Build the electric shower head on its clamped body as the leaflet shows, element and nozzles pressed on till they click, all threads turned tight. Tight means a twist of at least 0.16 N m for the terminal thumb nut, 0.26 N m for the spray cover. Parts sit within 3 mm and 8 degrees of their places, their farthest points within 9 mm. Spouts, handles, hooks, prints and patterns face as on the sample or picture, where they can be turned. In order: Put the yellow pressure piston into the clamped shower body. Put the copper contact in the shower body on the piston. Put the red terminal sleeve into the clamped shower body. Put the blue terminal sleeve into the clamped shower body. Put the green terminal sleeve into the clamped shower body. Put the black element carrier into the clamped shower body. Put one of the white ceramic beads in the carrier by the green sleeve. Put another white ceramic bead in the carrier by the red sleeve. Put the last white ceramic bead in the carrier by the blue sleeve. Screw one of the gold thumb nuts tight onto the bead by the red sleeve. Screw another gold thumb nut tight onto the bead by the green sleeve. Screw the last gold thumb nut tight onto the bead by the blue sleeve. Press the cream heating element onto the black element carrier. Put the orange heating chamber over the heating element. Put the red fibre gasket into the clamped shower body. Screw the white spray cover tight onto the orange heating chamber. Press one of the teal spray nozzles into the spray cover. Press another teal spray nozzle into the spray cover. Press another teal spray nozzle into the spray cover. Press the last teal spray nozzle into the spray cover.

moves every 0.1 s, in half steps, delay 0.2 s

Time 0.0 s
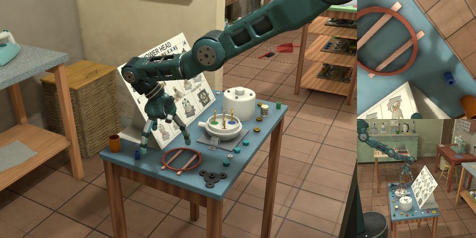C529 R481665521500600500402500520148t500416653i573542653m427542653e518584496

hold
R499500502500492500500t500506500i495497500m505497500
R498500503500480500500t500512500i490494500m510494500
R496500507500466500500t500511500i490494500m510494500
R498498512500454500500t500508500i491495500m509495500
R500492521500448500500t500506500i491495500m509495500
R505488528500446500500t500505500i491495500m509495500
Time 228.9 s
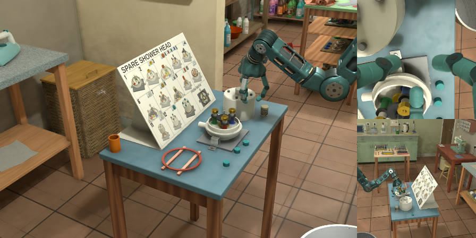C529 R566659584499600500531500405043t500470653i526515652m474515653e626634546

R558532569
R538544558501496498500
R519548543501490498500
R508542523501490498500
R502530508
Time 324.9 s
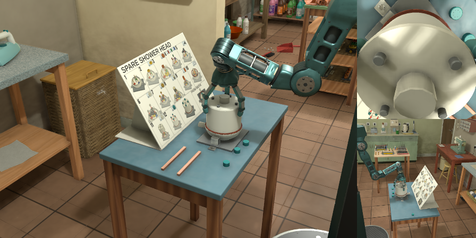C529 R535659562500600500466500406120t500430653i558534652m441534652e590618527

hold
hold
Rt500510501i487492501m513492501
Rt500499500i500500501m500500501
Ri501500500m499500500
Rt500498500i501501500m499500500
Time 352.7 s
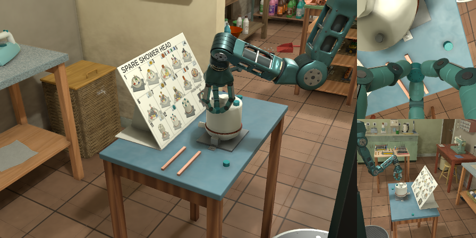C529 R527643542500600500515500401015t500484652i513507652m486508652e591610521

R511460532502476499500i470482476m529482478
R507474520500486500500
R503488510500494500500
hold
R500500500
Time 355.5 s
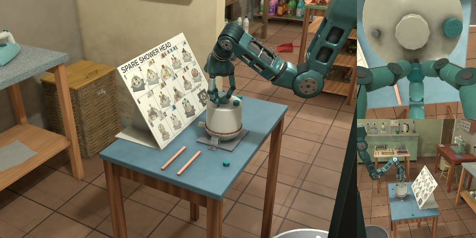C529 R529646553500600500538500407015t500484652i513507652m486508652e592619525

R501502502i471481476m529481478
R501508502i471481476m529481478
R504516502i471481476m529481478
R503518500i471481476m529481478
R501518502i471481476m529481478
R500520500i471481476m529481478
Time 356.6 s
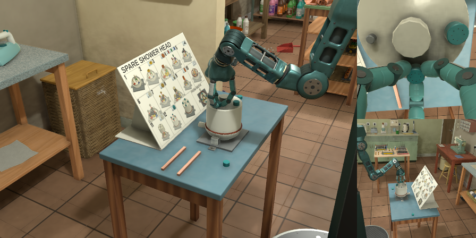C529 R529650553499600501538501407015t500484652i513507652m486508651e595620524

R500514500
R500508500
R500502500
R500498500
R500498500
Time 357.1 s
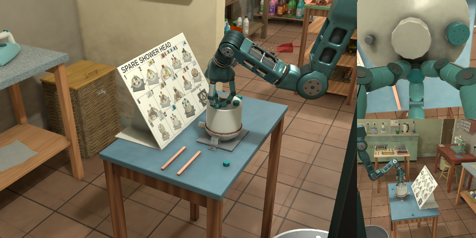C529 R529651553500600500538500407015t500484652i513507652m486508652e595620524

hold
Rt500519490i476486483m524486484
Rt500518491i478487485m522487486
Rt500513494i484491490m516491491
Rt500504498i495497498m505497498
Rt500500499i500500499m499500500
Rt500499500i501500500
Rt500499499i501501499m499501499
Rt500498500i501501500
Rt500496500i505503500m496502500
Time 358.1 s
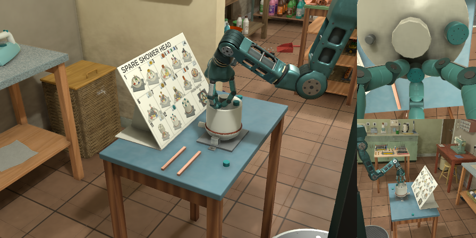C529 R529650553500600500538500407021t500481652i515509652m483510652e595620524

Rt500495500i505503500
Rt500497500
hold
R500498500
R500488500
R500478500
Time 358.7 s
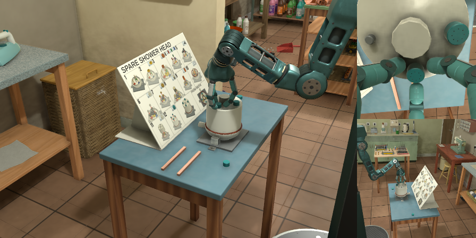C529 R529650553500600500538500407030t500476652i520512652m480512652e595620524

R499476498
R499478498
R499486498
hold
R500500500
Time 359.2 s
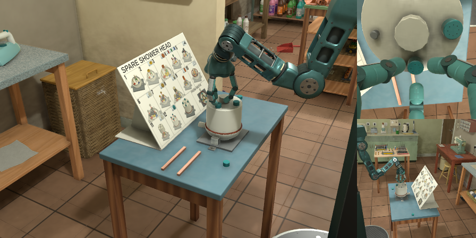C529 R529645553500600500538500407030t500476652i520512652m480512652e592619525

hold
R502498499
R500492494
R500488482500504500500
R499492459500508500500
R498506436501512502500
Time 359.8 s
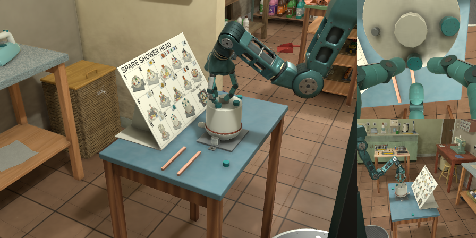C529 R529643551500600500537500407030t500476652i520512652m480512652e592619524

R500530419500510500500
R502552412499506498500
R504568418499508498500
R509580430499510498500
R514588439498506501500
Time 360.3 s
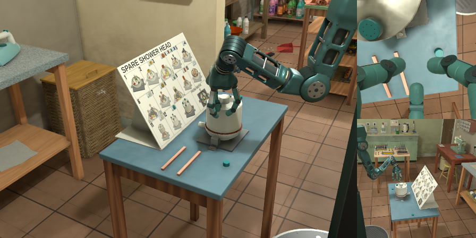C529 R529653531500600500529500404030t500476652i520512652m480512652e595620518

R516592447500498503500
R516586460498492501500
R512574474498490501500
R504552486498492501500
R502534496
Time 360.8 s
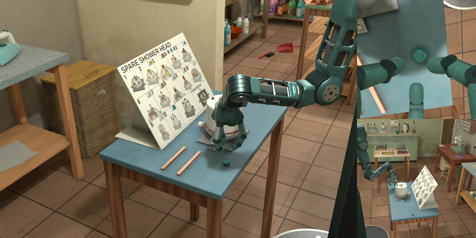C529 R533676519500600500530500405030t500476652i520512652m480512652e603622517

R500516500
hold
hold
R500502500
R498512501
R498524501
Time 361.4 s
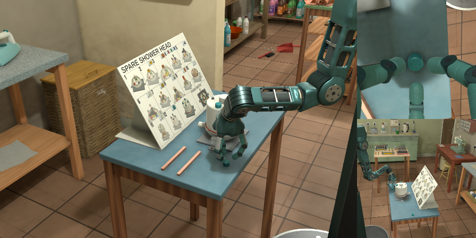C529 R533680518500600500532500405030t500476652i520512652m480512652e603622517

R500528500
R500526500
R500514500
R500504500
hold
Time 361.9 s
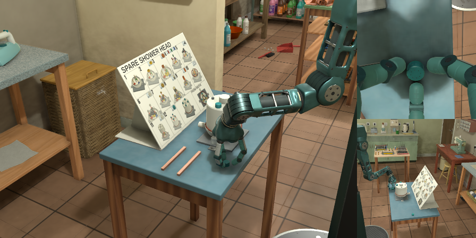C529 R533686518500600500532500405030t500476652i520512652m480512652e603622517

hold
Rt500504500i497498500m504498500
hold
Rt500504500i497498500m504498500
Rt500504500i497498500m504498500
Rt500504500i497498500m504498500
Rt500504500i497498500m504497500
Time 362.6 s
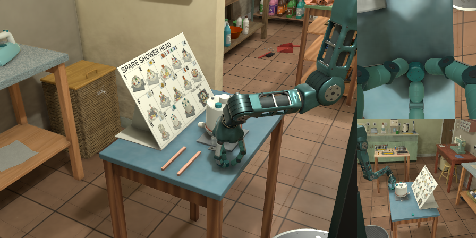C529 R533686518500600500532500405022t500481652i517510652m483510652e603622517

Rt500500499i499500500m501499499
Rt500509495i488493493m513492492
Rt500519490i476486484m525486483
Rt500525485i470483477m531482476
hold
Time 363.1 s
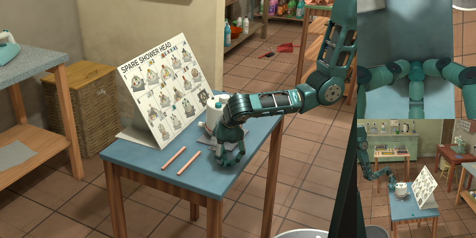C529 R533686518500600500532500405016t500483651i514508651m486508652e603622517

Rt500522488i474485482m527484481
Rt500517491i480488487m521488486
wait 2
R500488500m521487486
R498474501500496500500
R496456511502488499500
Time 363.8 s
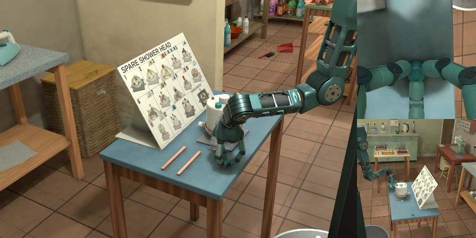C529 R533685518500600500532500405015t500483651i514508651m486508652e603622517

R493442526500480497500
R487434547499476498500
R480428564500474500500
R477420566500476500500
R475416560500478500500
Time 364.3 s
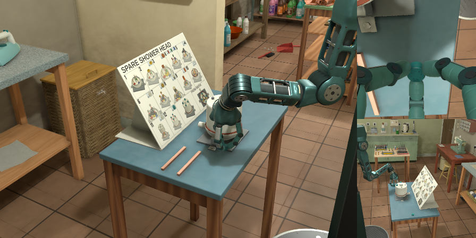C529 R531670527500600500548500412015t500483651i514508651m486508652e604622519

R477412553501480502500
R481412552503482500500
R486422564502482499500
R492436580500482500500i480488487m521487486
R498458593500484500500
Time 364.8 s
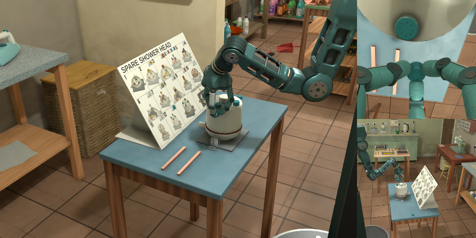C529 R525647543500600500563500423015t500483651i514508651m486508652e595620522

R503480600500488500500
R504500588502490499500i481487488m521486486
R504510570502492499500i481487488m521486486
R504518541500496500500i481487487m521486486
R501522517i480487487m521486486
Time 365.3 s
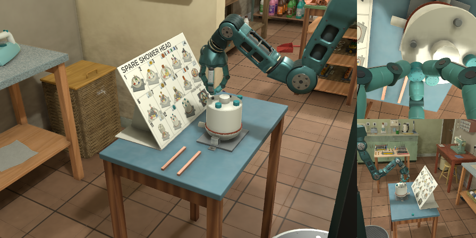C529 R525643566501600500572499430015t500483651i514508651m487508652e590618531

R501516504i480487487m521486486
R500506500i480487487m521486486
Ri481487487m521486486
Ri481487487m520486486
Ri481487487m520486486
R500506500i481487487m520486486
